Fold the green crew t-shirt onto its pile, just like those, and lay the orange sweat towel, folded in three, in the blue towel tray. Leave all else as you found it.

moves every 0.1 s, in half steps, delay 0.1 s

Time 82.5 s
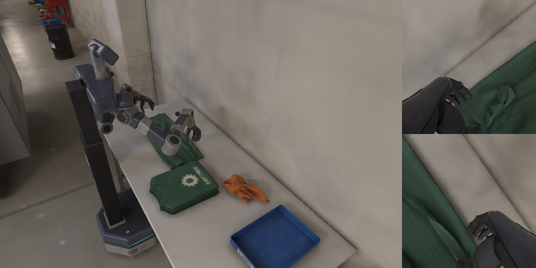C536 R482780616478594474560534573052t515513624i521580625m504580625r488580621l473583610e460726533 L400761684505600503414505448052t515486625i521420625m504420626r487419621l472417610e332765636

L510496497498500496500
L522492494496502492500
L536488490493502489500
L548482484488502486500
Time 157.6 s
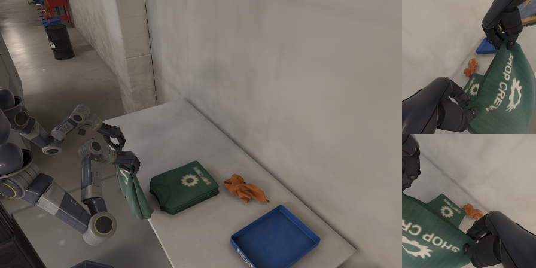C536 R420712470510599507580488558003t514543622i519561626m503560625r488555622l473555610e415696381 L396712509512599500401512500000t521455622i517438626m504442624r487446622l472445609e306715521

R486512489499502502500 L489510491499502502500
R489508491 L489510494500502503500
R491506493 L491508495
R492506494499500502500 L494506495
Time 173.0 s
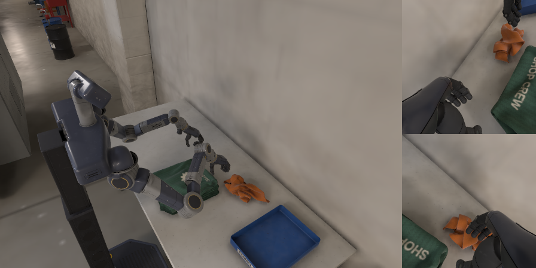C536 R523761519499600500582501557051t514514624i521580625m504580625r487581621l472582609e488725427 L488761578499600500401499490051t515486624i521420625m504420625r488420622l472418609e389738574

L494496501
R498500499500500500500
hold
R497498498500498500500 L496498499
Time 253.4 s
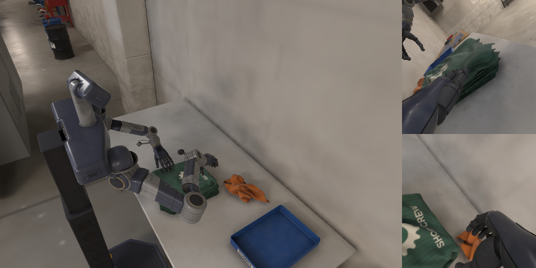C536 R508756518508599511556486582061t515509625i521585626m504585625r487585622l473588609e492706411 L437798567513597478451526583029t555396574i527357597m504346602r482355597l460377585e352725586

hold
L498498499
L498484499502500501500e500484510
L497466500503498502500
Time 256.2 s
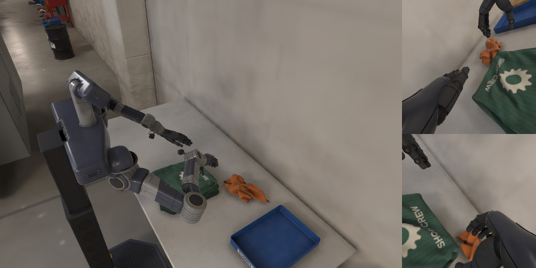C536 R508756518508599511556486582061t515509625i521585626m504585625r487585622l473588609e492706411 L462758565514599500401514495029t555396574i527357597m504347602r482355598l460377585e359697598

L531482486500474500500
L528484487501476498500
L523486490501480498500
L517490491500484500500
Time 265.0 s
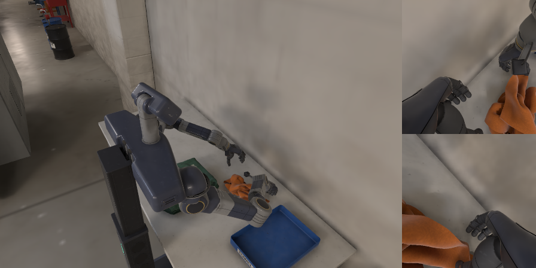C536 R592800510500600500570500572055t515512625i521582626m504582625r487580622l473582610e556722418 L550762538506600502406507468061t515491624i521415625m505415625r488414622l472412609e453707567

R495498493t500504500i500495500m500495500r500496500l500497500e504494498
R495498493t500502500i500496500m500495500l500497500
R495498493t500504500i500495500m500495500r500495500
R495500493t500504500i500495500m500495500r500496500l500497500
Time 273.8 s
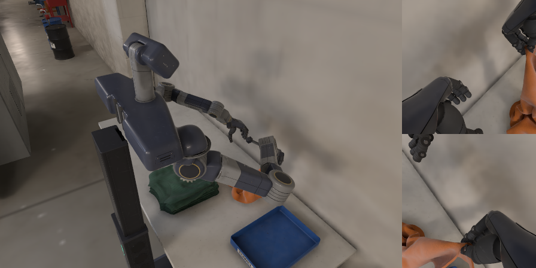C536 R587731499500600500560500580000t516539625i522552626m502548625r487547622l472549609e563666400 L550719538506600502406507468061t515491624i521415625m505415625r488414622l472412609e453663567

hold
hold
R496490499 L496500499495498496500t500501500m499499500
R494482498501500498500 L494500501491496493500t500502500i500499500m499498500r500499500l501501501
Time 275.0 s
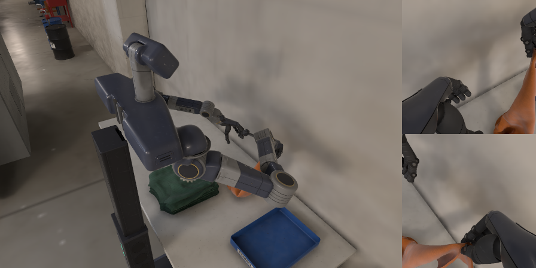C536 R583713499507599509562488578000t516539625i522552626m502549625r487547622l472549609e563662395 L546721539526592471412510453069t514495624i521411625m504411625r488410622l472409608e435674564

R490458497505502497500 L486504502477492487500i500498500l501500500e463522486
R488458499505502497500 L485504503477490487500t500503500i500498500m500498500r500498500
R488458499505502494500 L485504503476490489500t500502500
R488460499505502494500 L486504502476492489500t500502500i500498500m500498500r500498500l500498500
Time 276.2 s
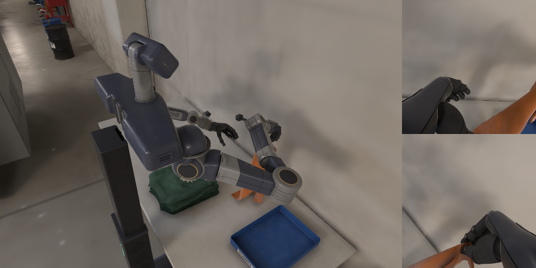C536 R578688500518596521563472573000t516540625i522552626m502549625r487547622l472549609e564655391 L540723540555558440425503434082t515502624i521405625m504405625r488404622l472404606e415680557

R494472498504502498500 L491504498485494493500i500499500r500499500e483540466
R494478498504500498500 L492502497488496493500e489536469
R494488498502500497500
L498498499
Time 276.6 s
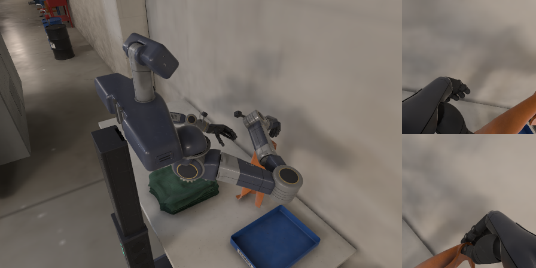C536 R577683500520595523562469572000t516540625i522552626m502549625r487547622l472549609e565654391 L539724540560550437427501432083t515502624i521404625m504405625r488404622l472403606e412686551

R498500499
hold
hold
hold
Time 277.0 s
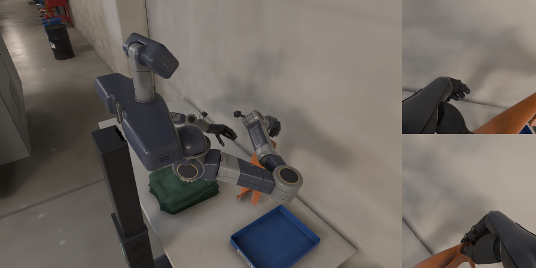C536 R577683500520595523562469572000t516540625i522552626m502549625r487547622l472549609e565654391 L539724540559550437427500432083t515502624i521404625m504405625r488404622l472403606e412686552

hold
hold
hold
hold
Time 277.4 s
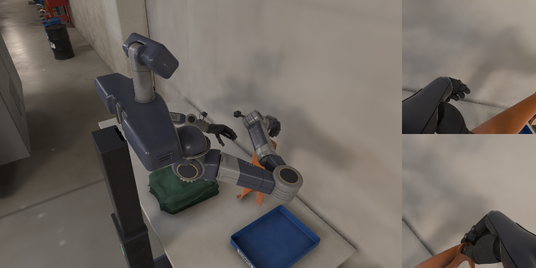C536 R577683500520595523562469572000t516540625i522552626m502549625r487547622l472549609e565654391 L539724540559550437427501432083t515502624i521404625m504405625r488404622l472403606e412686552

hold
hold
hold
hold
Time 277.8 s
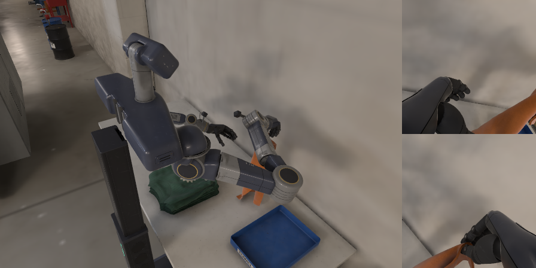C536 R577683500520595523562469572000t516540625i522552626m502549625r487547622l472549609e565654391 L539724540559550437427501432083t515502624i521404625m504405625r488404622l472403606e412686552

hold
hold
hold
hold
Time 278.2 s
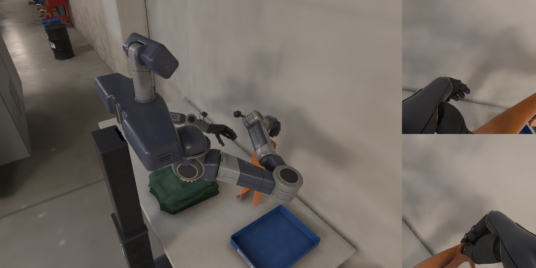C536 R577683500520595523562469572000t516540625i522552626m502549625r487547622l472549609e565654391 L539724540559550437427501432083t515502624i521404625m504405625r488404622l472403606e412686552

hold
hold
hold
hold
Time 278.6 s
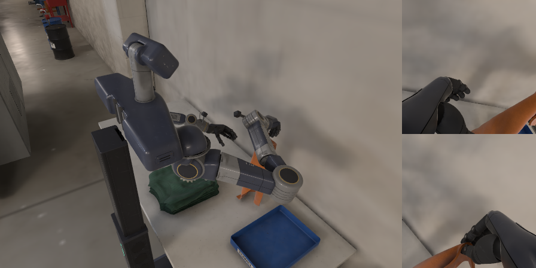C536 R577683500520595523562469572000t516540625i522552626m502549625r487547622l472549609e565654391 L539724540559550437427501432083t515502624i521404625m504405625r488404622l472403606e412686552

hold
hold
hold
R497488498 L494494498502502501500
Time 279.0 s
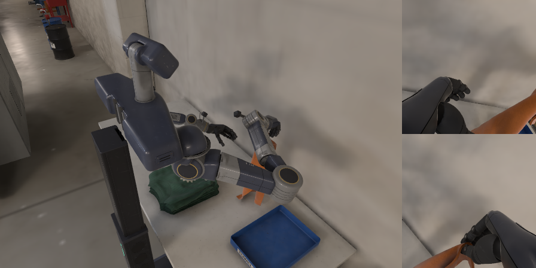C536 R577683500520595523562469572000t516540625i522552626m502549625r487547622l472549609e565654391 L539724540559550437427501432083t515502624i521404625m504405625r488404622l472403606e412686552

R497476498501502498500 L488490499t500498500i500501500m500501500r500501500
R497464498502504497500 L482484501503504502500t500499500l500501500
R497454498505504497500 L477480500505506504500t500499500r500502500l501500500
R497448498505504497500 L475478503506506505500t500499500i500501500l500502501
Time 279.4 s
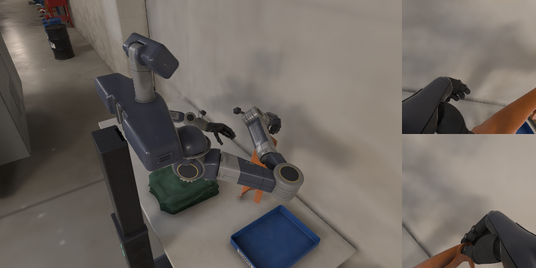C536 R577676500523594525564466570000t516540625i522552626m502549625r487547622l472549609e565651392 L535721540556553436425501434081t515501624i521405625m504405625r488405622l472404606e409683553

R497446498504504495500e505468504 L473478502506506505500r500502500
R497444498504506495500 L474478500506506505500t500494500i500503500m500502500
R497442498504506495500 L474478500506506505500t500498500m500503500r500502500
R498444496502504497500 L474478500506506505500t500495500i500503500m500502500
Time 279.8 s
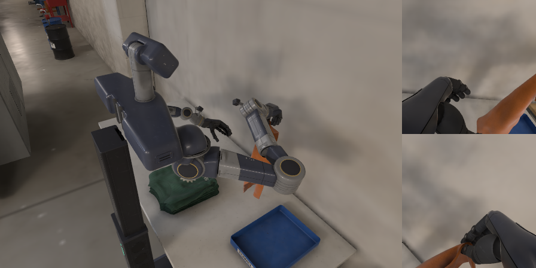C536 R577664500527593527565462566000t515540625i522552626m502549625r487547622l472549609e566645394 L530717541551558437422501437075t515497624i521408625m504407625r488407622l472406607e405676555

R500446497504504498500 L474478500506504505500t499500500i500501500r500502500l500501501
R498448499505504497500e501470506 L476478502506504505500t500501500i500501500m500501500
R497454498504504495500 L477482500506506505500t500501500
R498462496502504497500 L483484499505504504500e493480505
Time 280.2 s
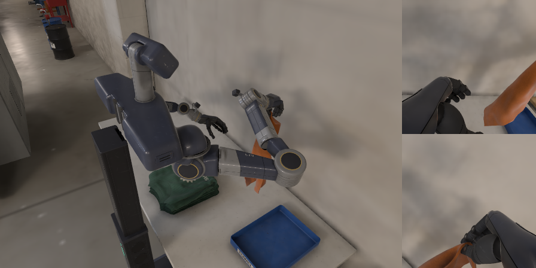C536 R577653500530591528566459563000t515540625i522552626m502549625r487547622l472549609e566638395 L524713542547563438420501440073t515497624i521409625m504408625r488408622l472408608e401671556

R498472496 L487488500503504502500e496482505
R497484498501502498500 L494494498
hold
L500498497
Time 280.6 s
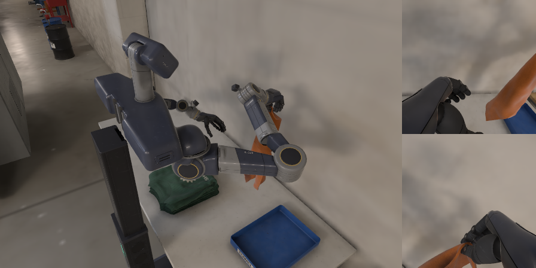C536 R577650500531591528567458562000t515540625i522552626m502549625r487547622l472549609e566636396 L523711542545564438419500442073t515497624i521409625m504409625r488409622l472409608e401668557

hold
hold
hold
hold
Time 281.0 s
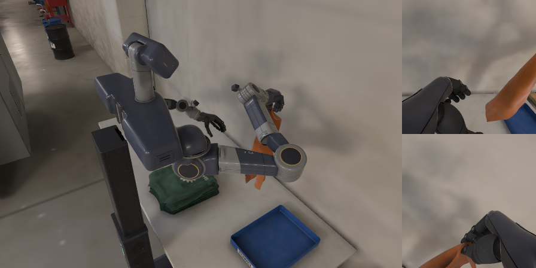C536 R577650500531591528567458562000t515540625i522552626m502549625r487547622l472549609e566636396 L523711542545564438419500442073t515497624i521409625m504409625r488409622l472409608e401668557

hold
hold
B500501500
B500504500
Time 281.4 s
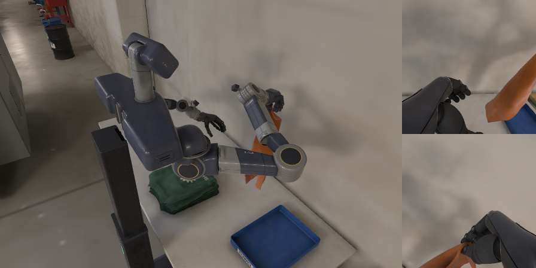C536 R577650500531591528567458562000t515540625i522552626m502549625r487547622l472549609e566636396 L523711542545564438419500442073t515497624i521409625m504409625r488409622l472409608e401668557

B500509500
B500514500
R495498503 B500519499
B500525499
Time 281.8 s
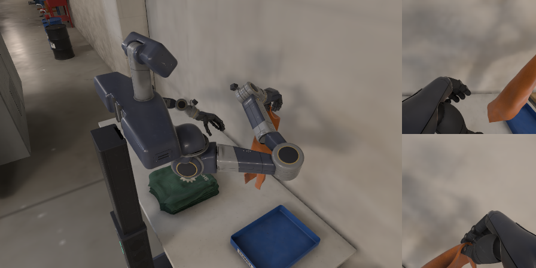C536 R574650505531591529567458561000t515540625i522552626m502549625r487547622l472549609e563636401 L520711548545564438419500442073t515497624i521409625m504409625r488409622l472409608e398668562

B500530500
B500533500
B500537499
B500542499
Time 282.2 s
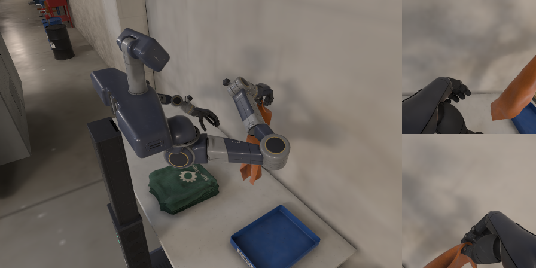C536 R566650519531591528567458561000t515540625i522552626m502549625r487547622l472549609e556636413 L512711561545564438419500442073t515497624i521409625m504409625r488409622l472409608e390668574

B500546499
B499549499
B499552499
B500555500
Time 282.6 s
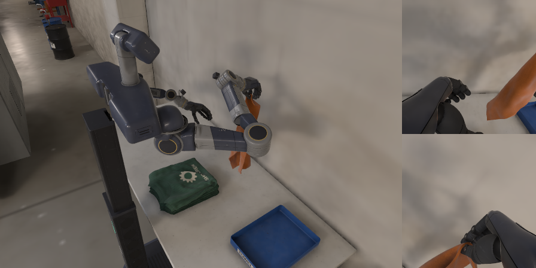C536 R554650537531591528567458561000t515540625i522552626m502549625r487547622l472549609e544636431 L500711580545564438418500442073t515497624i521409625m504409625r488409622l472409608e379668592

B500558500
B500560499
B500562498
B500563499
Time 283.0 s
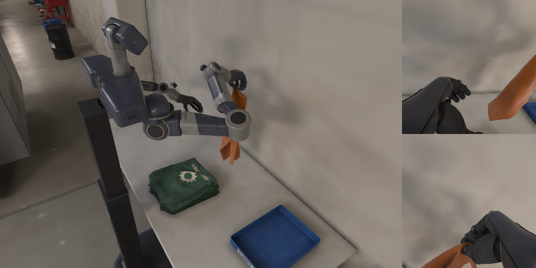C536 R541650560531591528567458561000t515540625i522552626m502549625r487547622l472549609e530636453 L487711603544564437418500442073t515497624i521409625m504409625r488409622l472409608e366668615

B500564499
B500565499
L497498498 B499565499
B499565499
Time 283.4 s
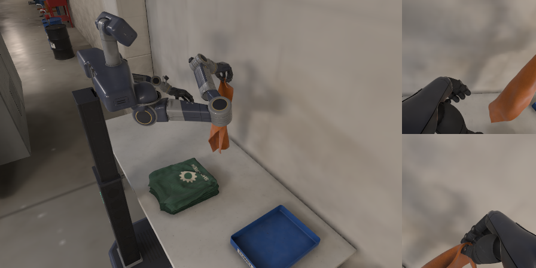C536 R528650581531591528567458561000t515540625i522552626m502549625r487547622l472549609e516636477 L474711624544564437418500443073t515497624i521409625m504409625r488409622l472409608e352668640

B500565499
B500564499
B500562499
B500561499
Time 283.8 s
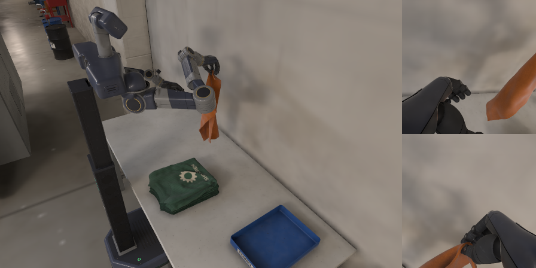C536 R513650605532591528567458561000t515540625i522552626m502549625r487547622l472549609e501636501 L460711648544564437418500443073t515497624i521409625m504409625r488409622l472409608e338668664

B500559499
B499556499
B500553499
B500550499
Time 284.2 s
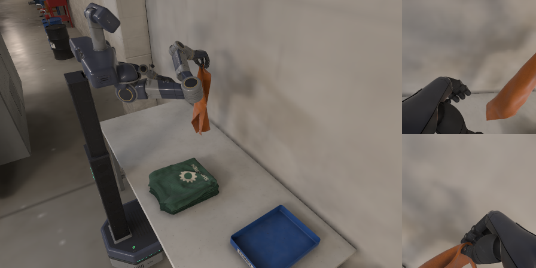C536 R501650626532591528568458561000t515540625i522552626m502549625r487547622l472549609e488636522 L447711669544564437418500443073t515497624i521409625m504409625r488409622l472409608e325668686

B500547499
B499543500
B500539500
B500535499
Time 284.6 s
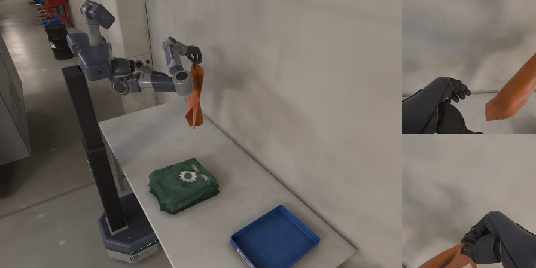C536 R491650643532591528568458560000t515540625i522552626m502549625r487547622l472549609e478636538 L437711686544564437418500443073t515497624i521409625m504409625r488409622l472409608e316668702

B500531499
B500526500
B500521500
B500516500
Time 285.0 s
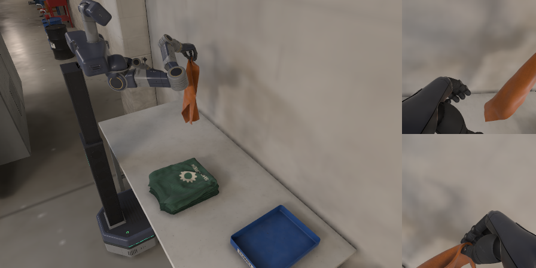C536 R485650653532591528568458560000t515540625i522552626m502549625r487547622l472549609e472636548 L432711696544564437418500443073t515497624i521409625m504409625r488409622l472409608e310668713

B500511500
B500506500
hold
hold
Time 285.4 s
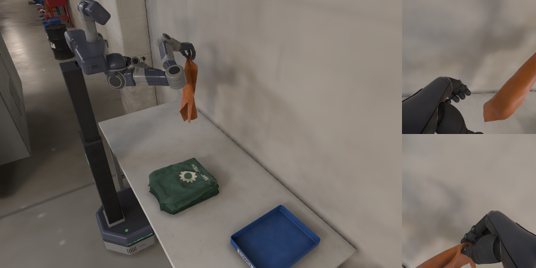C536 R484650655532591528568458560000t515540625i522552626m502549625r487547622l472549609e471636551 L430711699544564437418500443073t515497624i521409625m504409625r488409622l472409608e308668715

hold
hold
hold
hold
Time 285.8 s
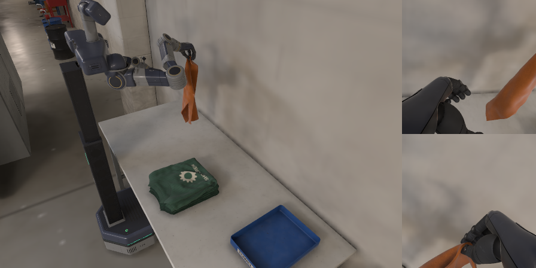C536 R484650655532591528568458560000t515540625i522552626m502549625r487547622l472549609e471636551 L430711698544564437418500443073t515497624i521409625m504409625r488409622l472409608e308668715

hold
hold
hold
hold
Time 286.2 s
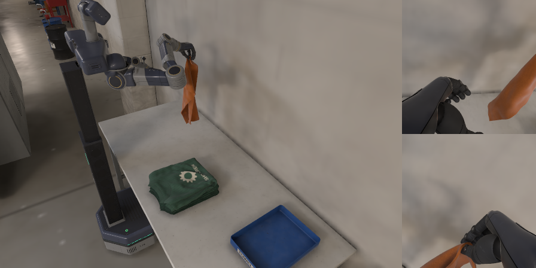C536 R484650655532591528568458560000t515540625i522552626m502549625r487547622l472549609e471636551 L430711698544564437418500443073t515497624i521409625m504409625r488409622l472409608e308668715

hold
hold
hold
hold
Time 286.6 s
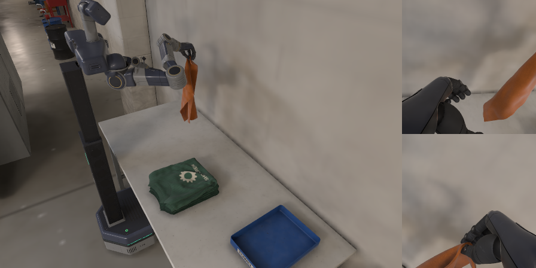C536 R484650655532591528568458560000t515540625i522552626m502549625r487547622l472549609e471636551 L430711699544564437418500443073t515497624i521409625m504409625r488409622l472409608e308668715

hold
hold
hold
hold
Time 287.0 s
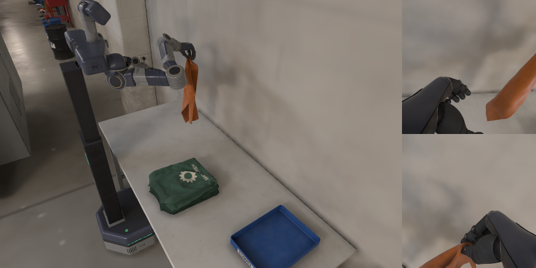C536 R484650655532591528568458560000t515540625i522552626m502549625r487547622l472549609e471636551 L430711698544564437418500443073t515497624i521409625m504409625r488409622l472409608e308668715

hold
hold
hold
hold
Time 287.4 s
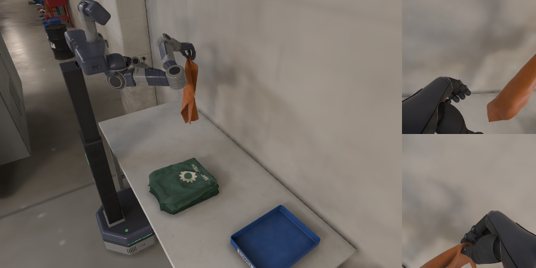C536 R484650655532591528568458560000t515540625i522552626m502549625r487547622l472549609e471636551 L430711698544564437418500443073t515497624i521409625m504409625r488409622l472409608e308668715

hold
hold
hold
hold
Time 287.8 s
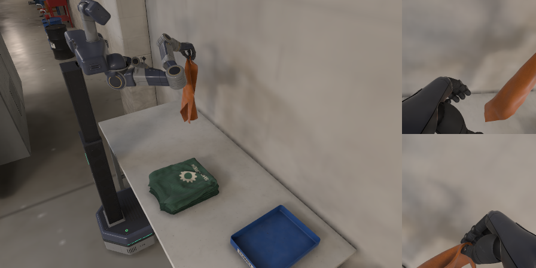C536 R484650655532591528568458560000t515540625i522552626m502549625r487547622l472549609e471636551 L430711698544564437418500443073t515497624i521409625m504409625r488409622l472409608e308668715

hold
hold
hold
hold
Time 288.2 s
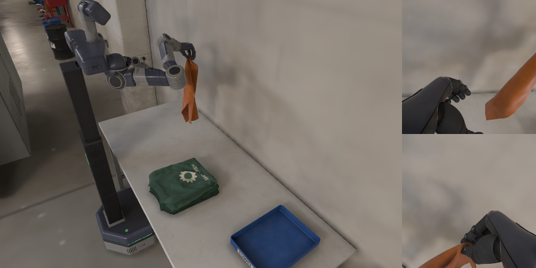C536 R484650655532591528568458560000t515540625i522552626m502549625r487547622l472549609e471636551 L430711698544564437418500443073t515497624i521409625m504409625r488409622l472409608e308668715

hold
hold
hold
hold
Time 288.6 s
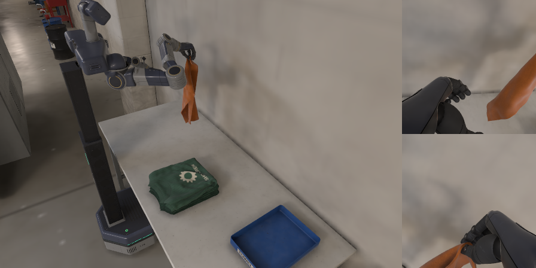C536 R484650655532591528568458560000t515540625i522552626m502549625r487547622l472549609e471636551 L430711698544564437418500443073t515497624i521409625m504409625r488409622l472409608e308668715

hold
hold
hold
hold
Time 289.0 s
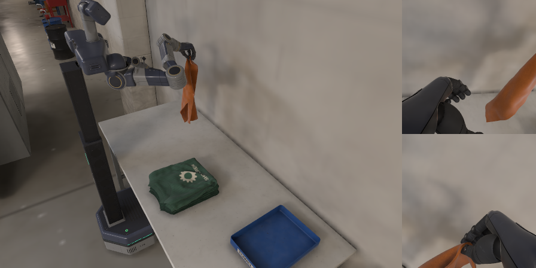C536 R484650655532591528568458560000t515540625i522552626m502549625r487547622l472549609e471636551 L430711698544564437418500443073t515497624i521409625m504409625r488409622l472409608e308668715

hold
hold
hold
hold
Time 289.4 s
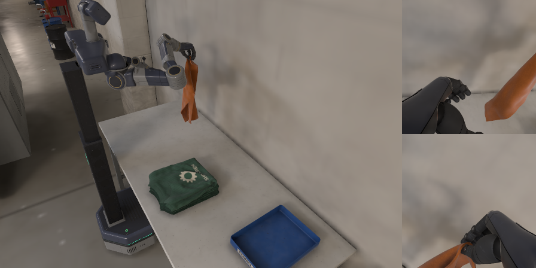C536 R484650655532591528568458560000t515540625i522552626m502549625r487547622l472549609e471636551 L430711698544564437418500443073t515497624i521409625m504409625r488409622l472409608e308668715

hold
hold
hold
hold
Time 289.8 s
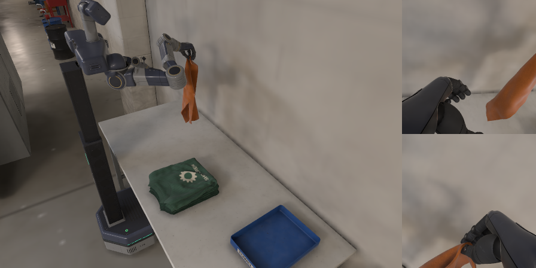C536 R484650655532591528568458560000t515540625i522552626m502549625r487547622l472549609e471636551 L430711698544564437418500443073t515497624i521409625m504409625r488409622l472409608e308668715

hold
hold
hold
hold
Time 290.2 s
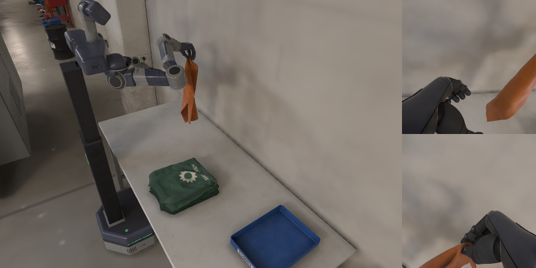C536 R484650655532591528568458560000t515540625i522552626m502549625r487547622l472549609e471636551 L430711698544564437418500443073t515497624i521409625m504409625r488409622l472409608e308668715

hold
hold
hold
hold
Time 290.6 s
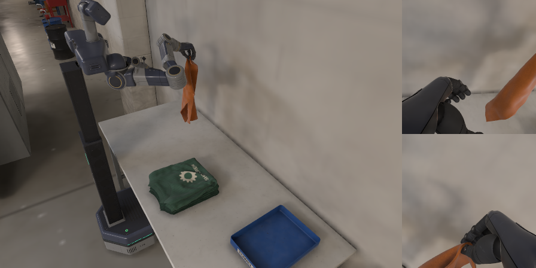C536 R484650655532591528568458560000t515540625i522552626m502549625r487547622l472549609e471636551 L430711698544564437418500443073t515497624i521409625m504409625r488409622l472409608e308668715

hold
hold
hold
hold
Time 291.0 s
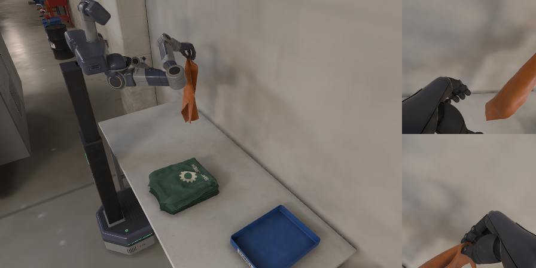C536 R484650655532591528568458560000t515540625i522552626m502549625r487547622l472549609e471636551 L430711698544564437418500443073t515497624i521409625m504409625r488409622l472409608e308668715

hold
hold
R491500508 L493504499502502501500
R484502520500498500500 L484510500503502502500
R477504533499496502500 L479514504508502503500
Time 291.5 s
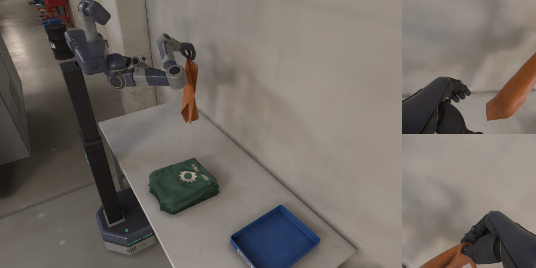C536 R483650657532591528568458561000t515540625i522552626m502549625r487547622l472549609e471636554 L429712699543565437417500444073t515497624i521409625m504409625r488409622l472409608e307668714

R471506543499496502500 L475520503509504505500
R466508550499494502500e502490552 L471524505509506505500
R464508553499494502500 L471526505508504506500
R464510553499494502500 L471526505509504507500
